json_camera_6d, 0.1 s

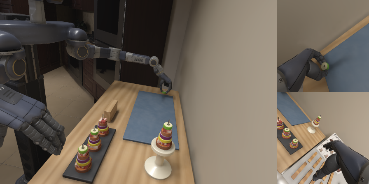R -229 106 347, -13 90 42, 98 4 21, 96, tips 15 -12 123, 21 106 124, 4 106 125, -13 107 122, -28 104 102. L 197 -8 1238, -12 90 42, -98 -17 8, 23, tips 15 -27 124, 24 -65 126, 6 -64 125, -10 -40 61, -21 -40 55. Base. Camera 542, 12 -90 -42
{"right": {"position": [-0.229, 0.106, 0.347], "rotation": [-0.173, -0.439, 0.881, 0.977, 0.039, 0.211], "gripper": 0.096, "thumb": [0.015, -0.012, 0.123], "index": [0.021, 0.106, 0.124], "middle": [0.004, 0.106, 0.125], "ring": [-0.013, 0.107, 0.122], "little": [-0.028, 0.104, 0.102]}, "left": {"position": [0.197, -0.008, 1.238], "rotation": [-0.146, 0.401, -0.904, -0.982, -0.167, 0.085], "gripper": 0.023, "thumb": [0.015, -0.027, 0.124], "index": [0.024, -0.065, 0.126], "middle": [0.006, -0.064, 0.125], "ring": [-0.010, -0.040, 0.061], "little": [-0.021, -0.040, 0.055]}, "base": [0.000, 0.000, 0.000]}

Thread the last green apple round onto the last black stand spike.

{"right": {"position": [-0.230, 0.106, 0.346], "rotation": [-0.173, -0.439, 0.882, 0.977, 0.038, 0.210], "gripper": 0.096, "thumb": [0.015, -0.012, 0.123], "index": [0.021, 0.106, 0.124], "middle": [0.004, 0.106, 0.125], "ring": [-0.013, 0.107, 0.122], "little": [-0.028, 0.104, 0.102]}, "left": {"position": [0.180, -0.026, 1.200], "rotation": [-0.146, 0.399, -0.905, -0.982, -0.168, 0.085], "gripper": 0.008, "thumb": [0.016, -0.036, 0.122], "index": [0.023, -0.059, 0.124], "middle": [0.006, -0.061, 0.124], "ring": [-0.010, -0.040, 0.060], "little": [-0.021, -0.040, 0.054]}, "base": [0.000, 0.000, 0.000]}
